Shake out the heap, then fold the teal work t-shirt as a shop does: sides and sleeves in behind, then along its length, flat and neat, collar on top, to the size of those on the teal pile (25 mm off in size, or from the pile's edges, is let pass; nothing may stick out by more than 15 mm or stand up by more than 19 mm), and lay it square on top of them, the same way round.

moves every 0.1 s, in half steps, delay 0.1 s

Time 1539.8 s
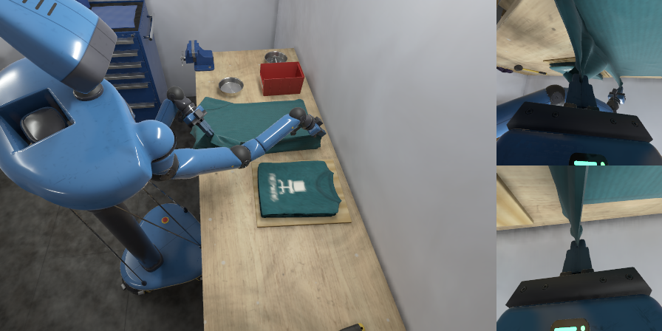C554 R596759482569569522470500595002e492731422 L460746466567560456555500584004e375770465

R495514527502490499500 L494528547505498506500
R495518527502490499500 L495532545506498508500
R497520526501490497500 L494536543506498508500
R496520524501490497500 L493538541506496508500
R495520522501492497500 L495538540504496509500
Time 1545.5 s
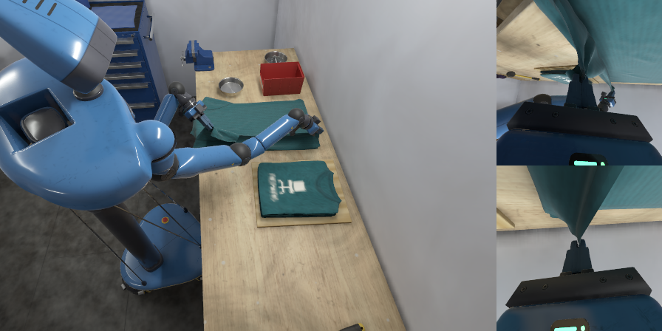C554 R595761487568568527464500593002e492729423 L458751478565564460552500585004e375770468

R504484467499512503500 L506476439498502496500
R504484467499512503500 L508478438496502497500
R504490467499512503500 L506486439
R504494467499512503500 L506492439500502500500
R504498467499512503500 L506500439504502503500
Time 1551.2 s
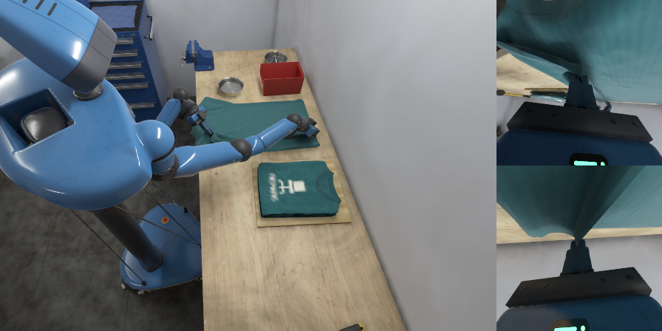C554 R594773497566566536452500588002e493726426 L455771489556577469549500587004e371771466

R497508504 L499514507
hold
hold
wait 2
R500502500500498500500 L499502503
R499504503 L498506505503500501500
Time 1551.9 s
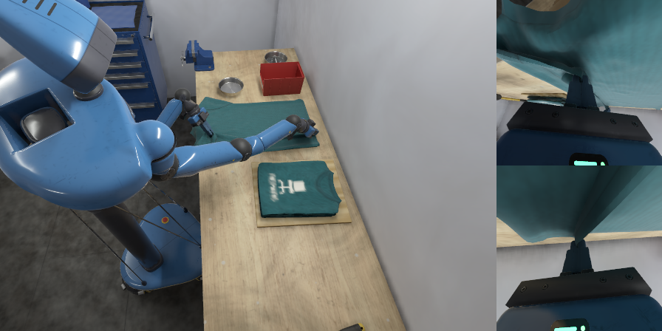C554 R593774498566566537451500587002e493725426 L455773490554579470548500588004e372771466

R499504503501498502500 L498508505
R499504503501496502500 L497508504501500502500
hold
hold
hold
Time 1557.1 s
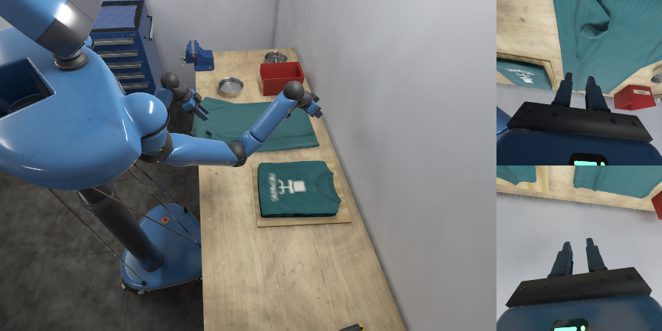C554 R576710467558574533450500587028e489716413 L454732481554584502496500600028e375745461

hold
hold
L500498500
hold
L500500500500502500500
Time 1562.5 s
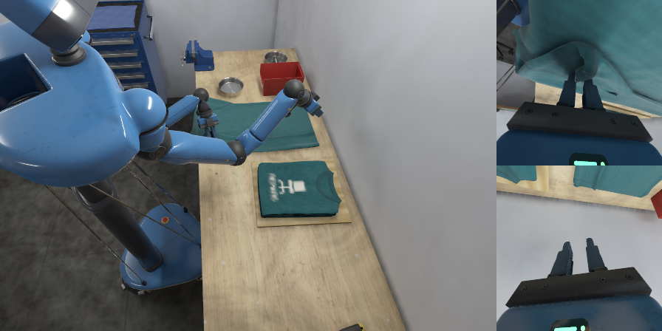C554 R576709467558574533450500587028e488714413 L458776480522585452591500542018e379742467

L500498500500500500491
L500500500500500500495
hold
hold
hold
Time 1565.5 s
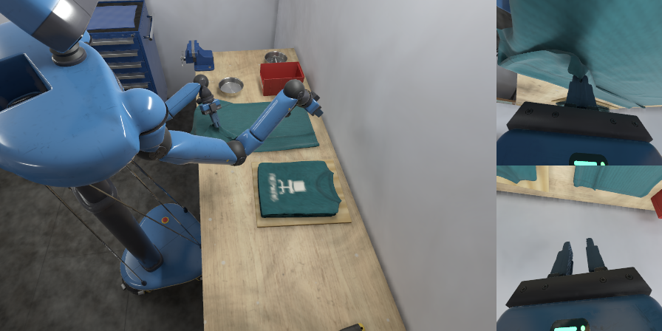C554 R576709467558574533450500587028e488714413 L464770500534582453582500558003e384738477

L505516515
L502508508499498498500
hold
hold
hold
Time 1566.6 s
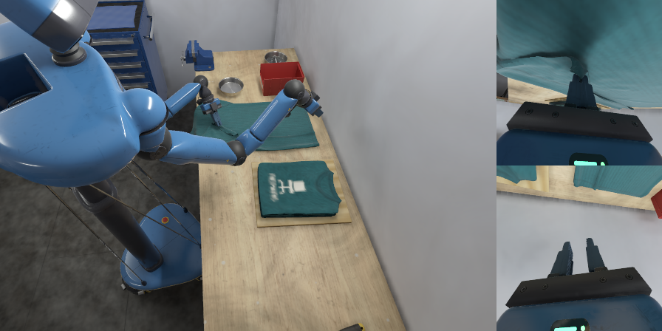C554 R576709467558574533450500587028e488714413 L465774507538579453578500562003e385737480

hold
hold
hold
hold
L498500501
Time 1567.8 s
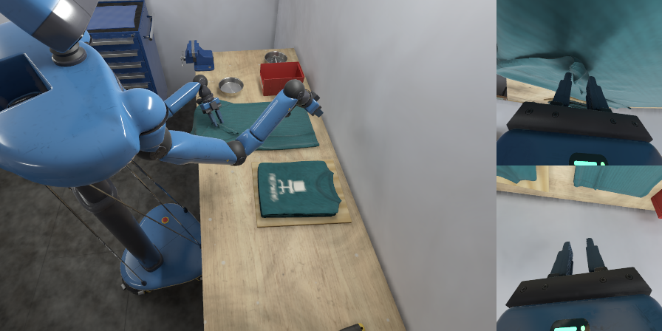C554 R576709467558574533450500587028e488714413 L464775508539579452578500563030e385737481

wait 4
L500496513500498500500
L501490529500494500500
L500478536500486500500
L494466534501478502500
L485456529502474504500
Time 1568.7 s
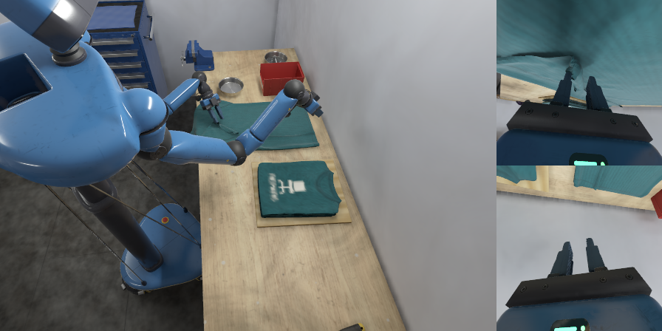C554 R576709467558574533450500587028e488714413 L464770515543579457571500571030e385736483

L479452521504470503500
L481456511504468503500
L482464504503468505500
L484470499503468505500
L483474493503468505500
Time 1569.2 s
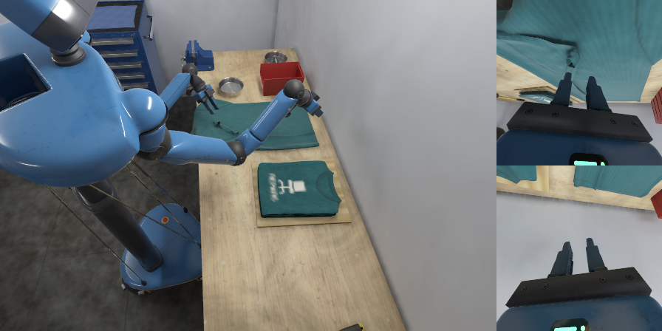C554 R575709467558574533450500587028e488714413 L459760518550582472549500587030e380738480

L483478488503468505500
L485482483500470504500
L488488484500476504500
L491492486502484504500
L496498491501492502500
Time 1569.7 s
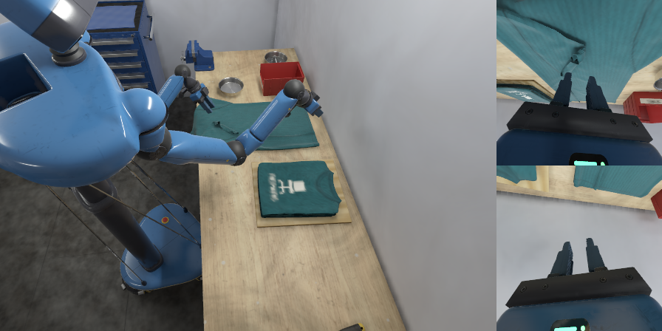C554 R575709467558574533450500587028e488714413 L455755514552585488523500597030e375742472

hold
L500500500
hold
L498500501500500500497
L498504510500504500500
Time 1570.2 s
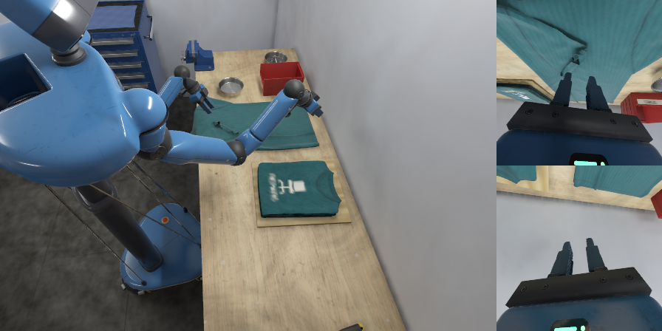C554 R576709467558574533450500587028e488714413 L455755514552585488522500598030e374742471

L497508521499510498500
L496512533499516498500
L494518543501520497500
L493524546501522497491
L496526542499522498485
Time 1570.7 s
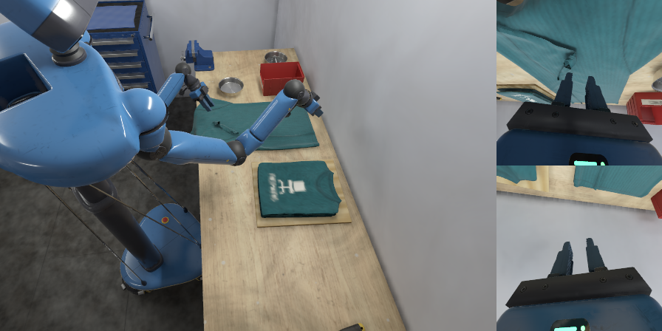C554 R576709467558574533450500587028e488714413 L454758522551584481535500594021e376740476

L499528538498522496500
L502530532497522495500
L505526524497518495500
L504520518499512494500
L503510510
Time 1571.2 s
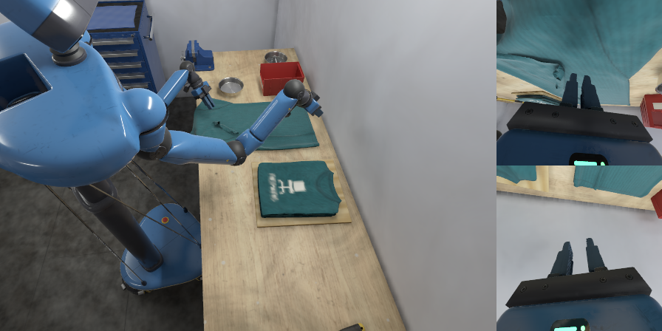C554 R576709467558574533450500587028e488714413 L454766531550581469552500585012e380737486

L501502502500502500503
hold
hold
hold
L500500500500500500495
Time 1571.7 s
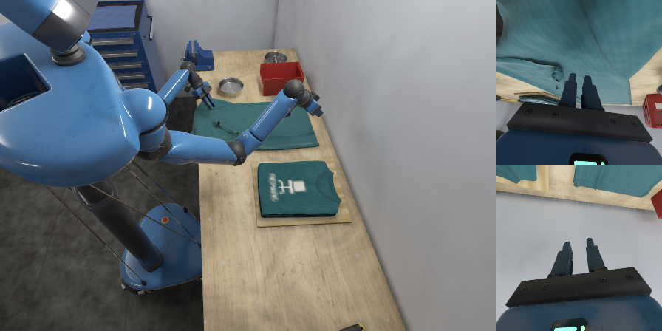C554 R576709467558574533450500587028e488714413 L455767532550581468554500584015e380736487

hold
hold
L499496489502500504500
L500494478505498506500
L504492467506496508500
L504490458507496510503
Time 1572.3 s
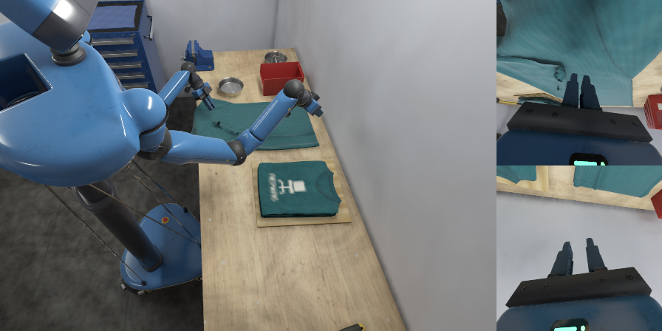C554 R576709467558574533450500587028e488714413 L455766529547583471553500585010e380737485

L504492454506498513500
L506496453506498513500
L509500451510498511500
L509504446511498508500
L512504443510498506500
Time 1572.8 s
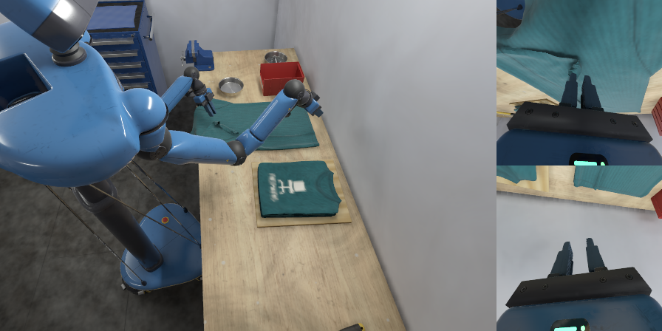C554 R576709467558574533450500587028e488714413 L457765516539590479551498586013e380739477

L514504442510498506500
L513508449511498508500
L509510460509498509500
L506514475507500505500
L503522488506500504500
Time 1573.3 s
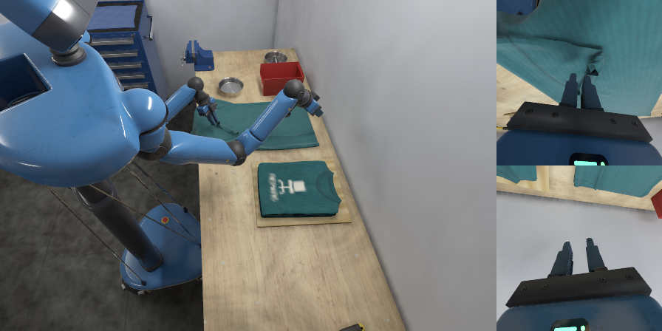C554 R576709467558574533450500587028e488714413 L460767503532594488549494587013e379741469

L501538497
L500548500
L498542501
L497528499
L500512500
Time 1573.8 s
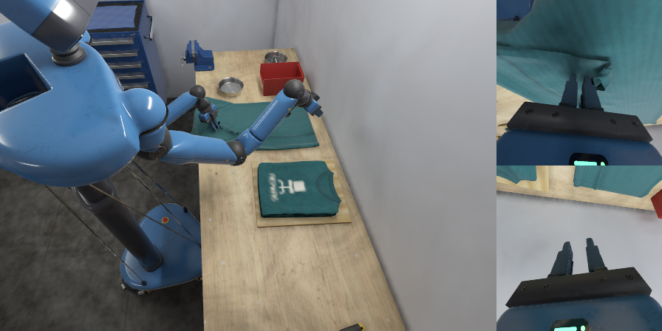C554 R576709467558574533450500587028e488714413 L460778502531594490549493587013e377742467

L500502500
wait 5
L500502500
L500504500500500500509
hold
hold
hold
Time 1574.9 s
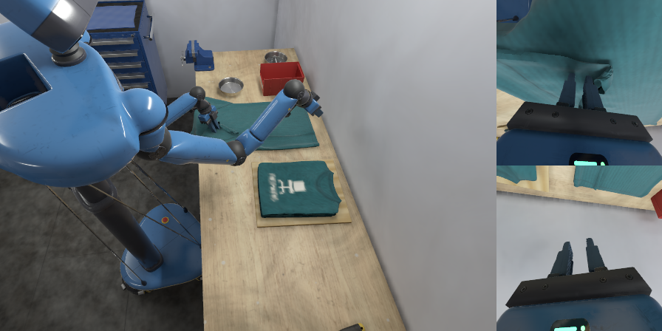C554 R575709467558574533450500587028e488714413 L460779502532594490549493587022e376742466

L500504500500500500509
L502504504
L503504505498500501509
L504502507
L504504509500500500510
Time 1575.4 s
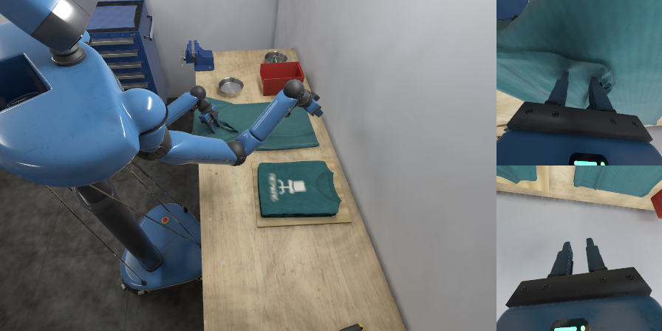C554 R575709467558574533450500587028e488714413 L461779503531594489549493587040e377742467

L505504511
L504502509500500500509
L504502509
L504504509502500499509
L505502511
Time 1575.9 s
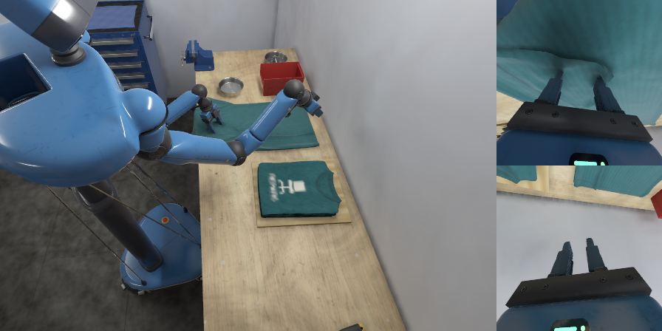C554 R575709467558574533450500587028e488714413 L462779506532594489550493587067e379741469

L504502509501500502509
L505504511
L504504509502500499509
L505502511
L504502509502500499509
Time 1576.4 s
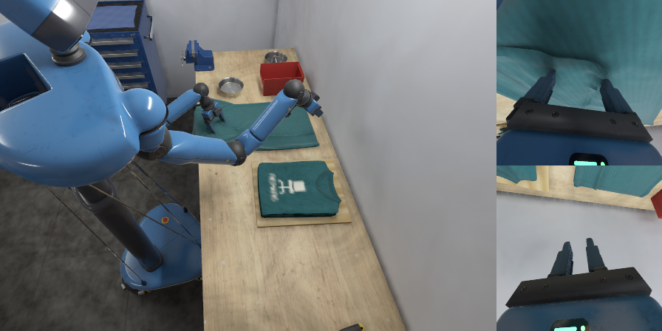C554 R576709467558574533450500587028e488714413 L464778508531594489550493587086e381741470

L505502511
L504504509
L504502509
L505502511
hold
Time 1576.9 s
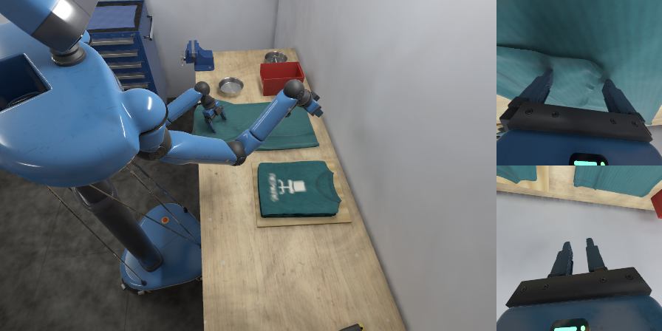C554 R575709467558574533450500587028e488714413 L465778510531594489550493586094e382740472

hold
hold
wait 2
L500488500
L500470500500498500493
L496454497499494498500
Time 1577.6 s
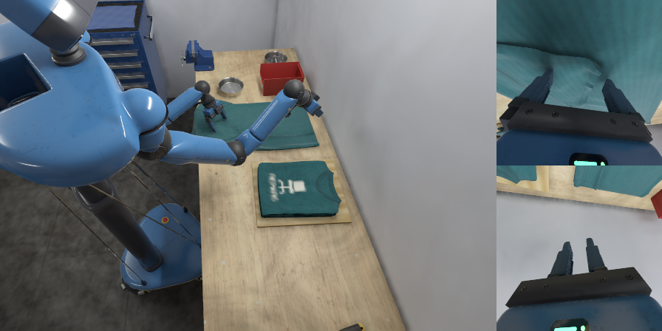C554 R576709467558574533450500587028e488714413 L465776510531594490550493587094e383740472

L491442491496488497479
L485440478495482498500
L480440468493478499469
L480448459490474498500
L480456454492474497490
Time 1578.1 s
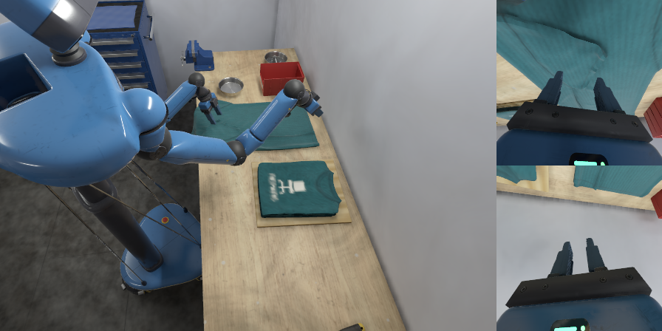C554 R576709467558574533450500587028e488714413 L462761505535593491535496594058e382740471

L482464453495474498500
L485470452496472497492
L489476450497470499500
L490482447499470498496
L493488454499476498500
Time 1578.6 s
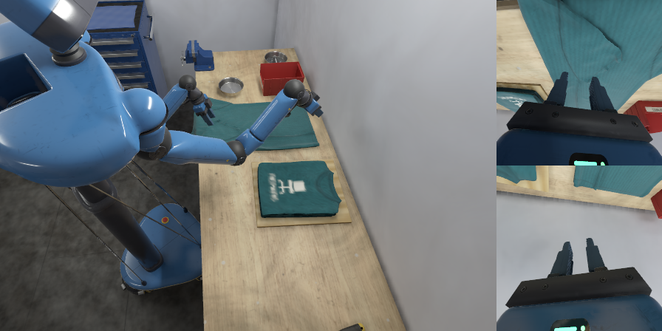C554 R576709467558574533450500587028e488714413 L458752492538592497508499600038e376743464

L497494466499484498500
L498498483500492500500
hold
L500500500
hold
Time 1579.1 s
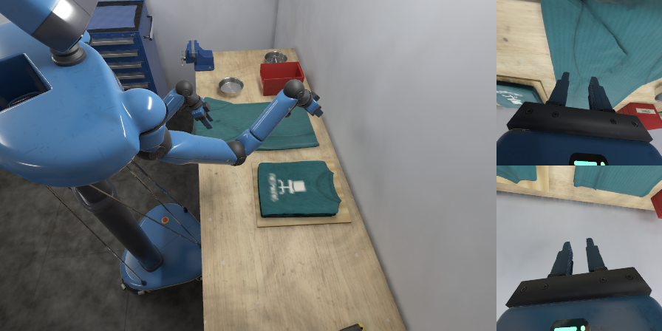C554 R576709467558574533450500587028e488714413 L457751486539592502497499600038e373744461

hold
B502503500
B507509500
B512515500
B517521500
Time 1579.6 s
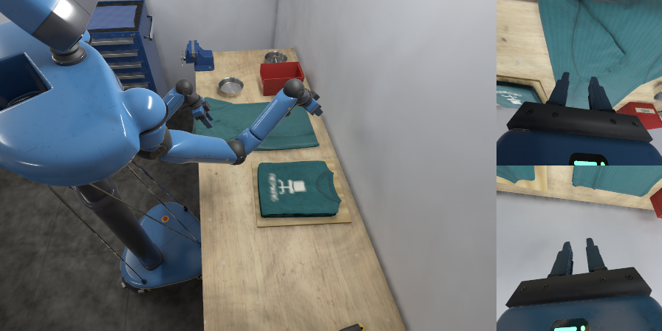C554 R575709469558574534450500587028e488714415 L457751488539592502498499600038e373744463

B521527500
B525532500
B527535500
B530538500
B532540499
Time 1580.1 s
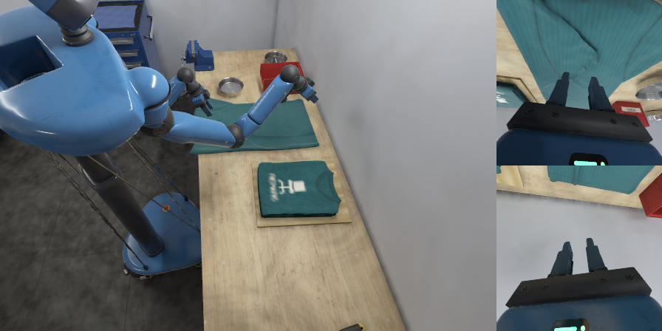C554 R573709494558574533450500586028e486714440 L454751512539592502498499600038e371744488

B533542499
B533543500
R499500503 B534543500
B533542500
B531539500
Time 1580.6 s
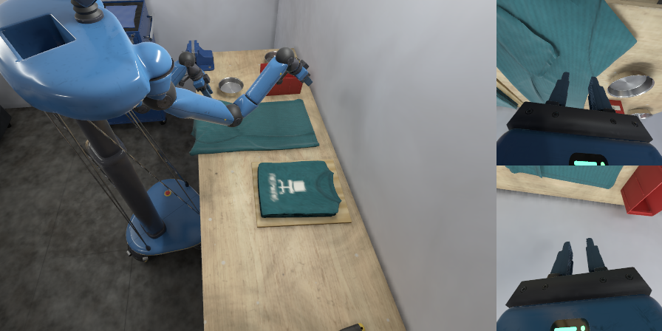C554 R571709521558574533450500587028e484714464 L452751539539592501498499600038e369744512

B528536500
B525532500
B521528500
B518522500
B513516500
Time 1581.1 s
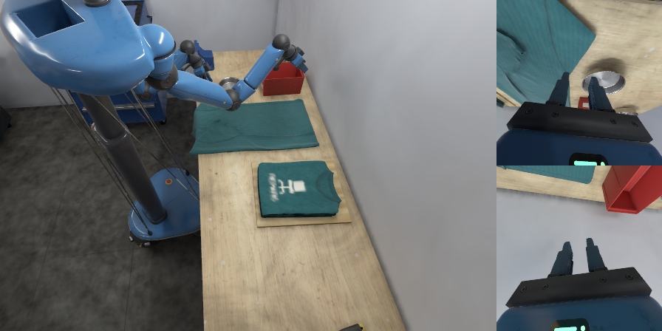C554 R569709544558574533450501587028e482714488 L450751562539592501498500600038e367744536

B508511500
hold
hold
hold
hold
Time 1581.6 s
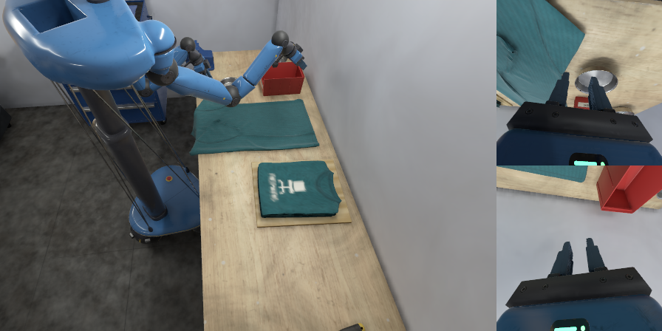C554 R569709548558574533450500587028e481714494 L450751567539592501498499600038e366744542

hold
hold
hold
hold
hold
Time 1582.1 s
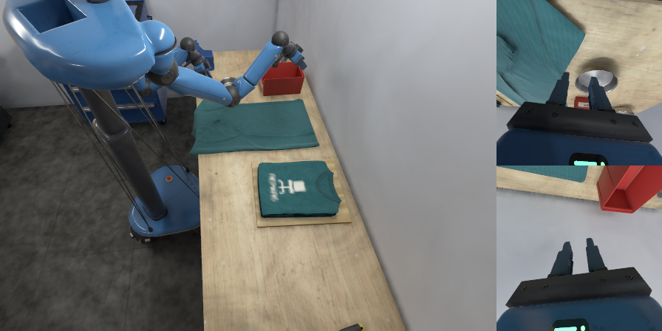C554 R569709548558574533450500587028e481714494 L450751567539592501498499600038e366744542

R504508505500496500500 L499506498499502498500
R511520513502490499500 L499514498501504497497
R517532521502484499500 L497522499500506496500
R523542524501478497500 L496528497499508494500
R524544526503476496500 L496530495499510494500
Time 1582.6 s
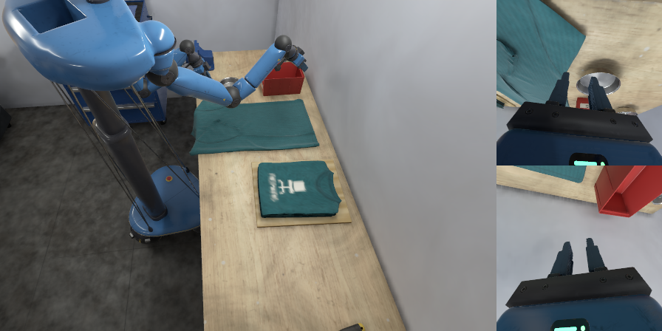C554 R572715552555574539442500582028e482714493 L449755566541591500501500600038e364744541

R522544527504478498500 L496530495499510494500
R524542526504478498500 L496530497499508494500
R524544526502476499500 L496530497499508494500
R522544527501476497500 L496530495499510494500
R521542525503478496497 L494530496499510494497
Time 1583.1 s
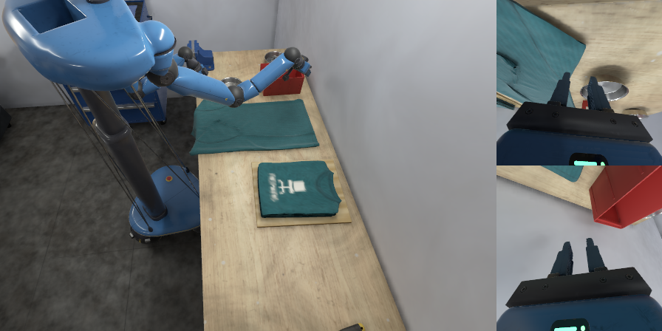C554 R578727559546572552426500567028e485712492 L449763565547588495510500599035e356745538

R517536521504482498497 L496522497500506496500
R513522514502488499497 L497516499500504496500
R505510506500494500497 L499508498
R501502502500498500497
hold
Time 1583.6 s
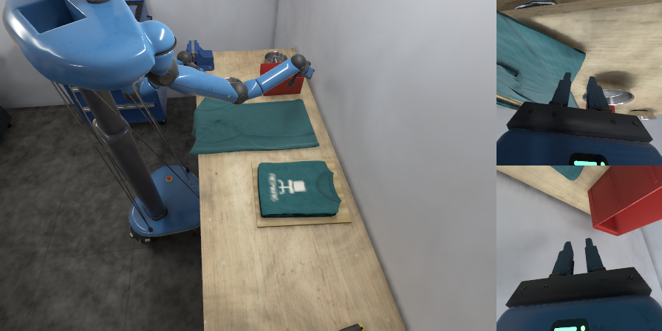C554 R582734563540571558418500557025e489707492 L448768565550587493515500599032e352745536

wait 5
R498500501
hold
hold
hold
R500500500 L500498500
R500506500e500506500 Le504506503
R500512500e500514500 Le506514504
R500518500e500520500 Le509520505
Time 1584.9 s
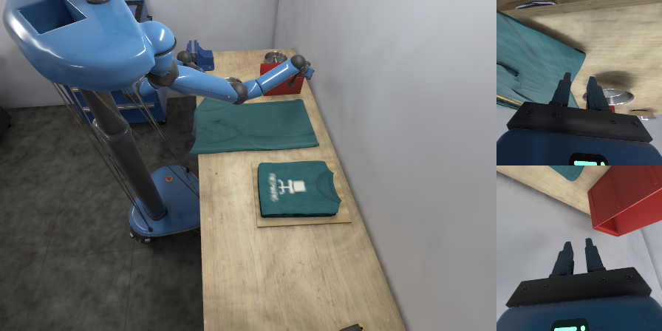C554 R582736563540571558418500557025e489709492 L448768565550587493515500599032e352747537

R500522500e500524500 Le512524505
R500528500e500530500 Le514530506
R500534500e500534500 L500498500e517534507
R500536500e500538500 Le518536509
R500538500e500540500 Le520538510
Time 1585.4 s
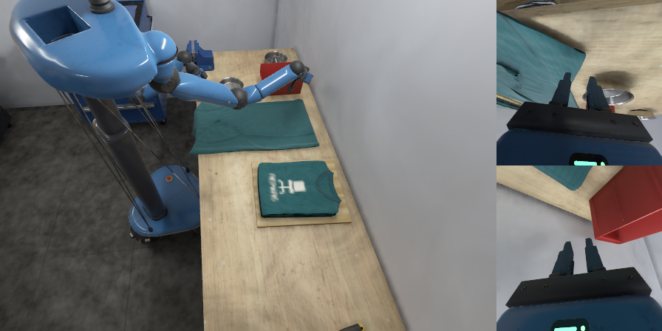C554 R582744563540571558418500557025e489715492 L448768565550587493515500599032e355753538

R500540500e500542500 L500498500e523538511
R500540500e500542500 Le524538513
R500538500e500540500 Le524536513
R500536500e500538500 Le523534511
R500532500e500534500 L500500500e523530511
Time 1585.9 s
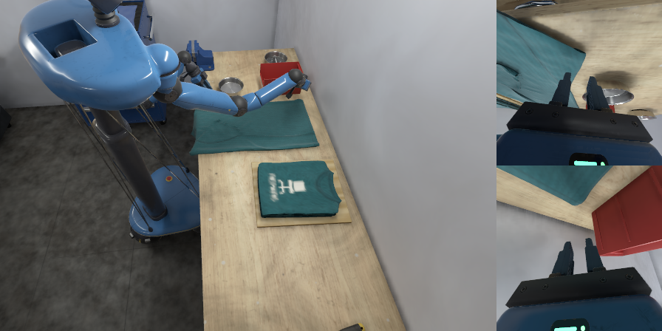C554 R582755563540571558418500557025e489727492 L448768565550587493515500599032e361764541

R500528500e500530500 Le520526510
R497524499e499526498 Le517520507
R497518499e499520498 L500502500e512516505
R500512500e500512500 Le508510503
hold
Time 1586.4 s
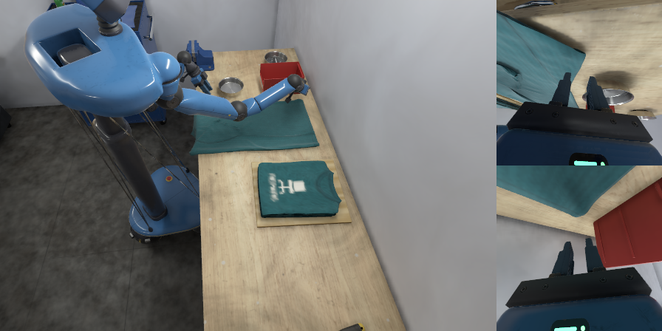C554 R582762563540571558418500557025e489734492 L448768565550587493515500599032e365770543

hold
R499508503 L503502496500504500500
R500516504500500500503 L505506493501506502503
R502524508 L508510489501508502500
R504530509 L510514488501510502500
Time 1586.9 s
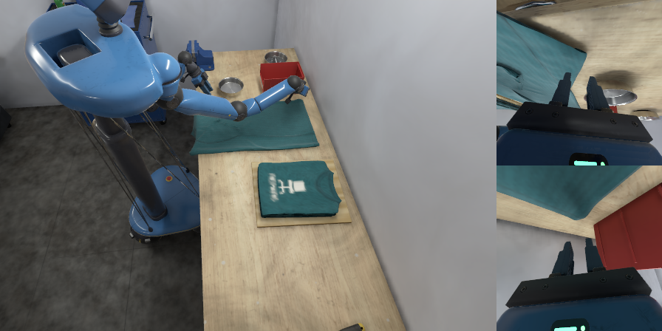C554 R582765565540571558418500557027e489734493 L449769564549587491519500598032e366771543

R504534509 L510520488499510503500
R504534509499502498500 L508522489499510503500
R504532507 L506524490501508502500
R503532505 L505526491501506502500
R502526504 L502524495
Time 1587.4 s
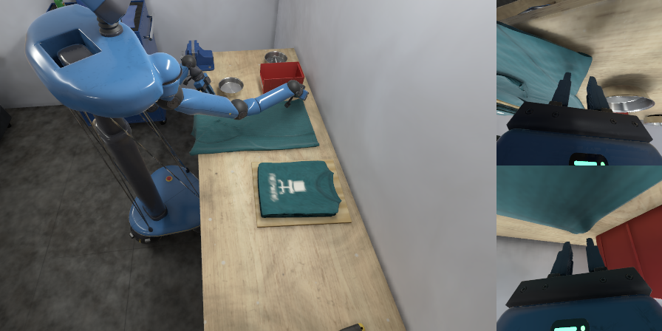C554 R583774567541571557419500558028e489733494 L451775561546588487527500596035e366771543

R499518503 L501518497
R498510501 L499510498501500502500
hold
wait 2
R499500498
R497504495 L500500500
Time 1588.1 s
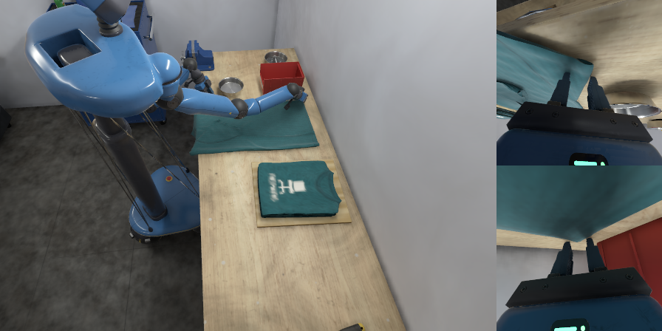C554 R583777567541571557419500558028e489733494 L452778561545589487527500596035e365771542

R496504495 L500502500
R496502497
R499502498502500499490 L500502500500500500490
hold
R500502500
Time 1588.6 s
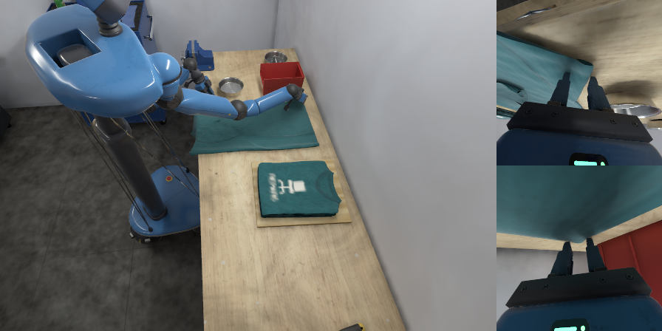C554 R583778566542570558419500558028e489734493 L452778561545589487527500596035e365771542

R500504500
L500502500500500500497
R500504500
hold
hold
R500506500498500501492 L499500498500500500490
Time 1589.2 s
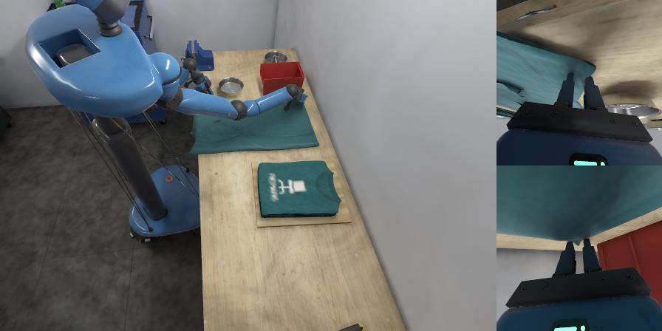C554 R583778566542570558419500558018e489734493 L452779561545588487527500596022e365771542

L499502494
R500506500498500501491 L498502492500500500494
L498502492500500500494
R500504500501500502493 L498502492
L498502492
